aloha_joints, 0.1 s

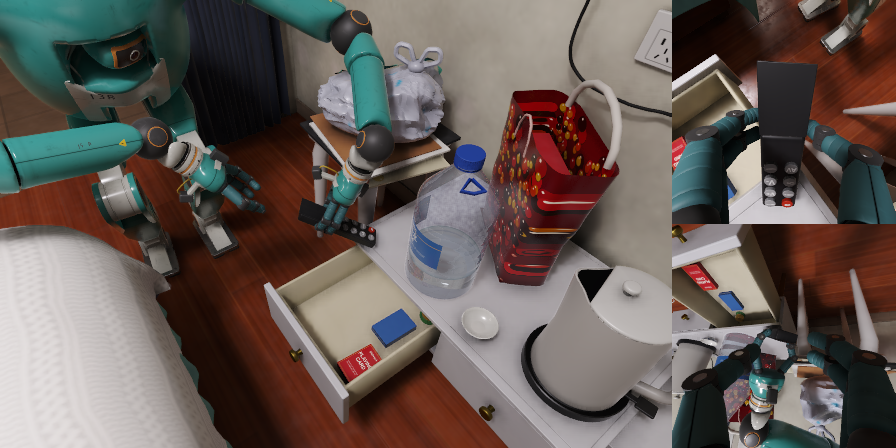R joints 109 36 -93 111 36 -42 -53, 435 149 497, 18 62 -76, -98 15 -11, 51, tips 0 -35 146, 12 34 146, -12 34 146. L joints 65 66 -40 83 93 -79 -14, 483 288 407, -27 -36 -89, -81 58 1, 43, tips 0 30 145, 12 -31 146, -12 -31 146. Torso joints 171. Camera 1076 -22 1086, -60 34 -72, 51 86 -2
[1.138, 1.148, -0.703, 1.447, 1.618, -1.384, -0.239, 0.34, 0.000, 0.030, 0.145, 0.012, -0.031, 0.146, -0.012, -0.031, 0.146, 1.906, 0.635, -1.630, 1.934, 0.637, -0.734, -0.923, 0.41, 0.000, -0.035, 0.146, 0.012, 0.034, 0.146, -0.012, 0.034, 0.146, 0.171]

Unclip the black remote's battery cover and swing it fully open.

[1.139, 1.149, -0.701, 1.445, 1.621, -1.386, -0.241, 0.23, 0.000, -0.003, 0.131, 0.012, -0.003, 0.138, -0.012, -0.003, 0.137, 1.933, 0.521, -1.771, 1.872, 0.425, -0.819, -0.942, 0.41, 0.000, -0.035, 0.145, 0.012, 0.034, 0.146, -0.012, 0.034, 0.146, 0.171]
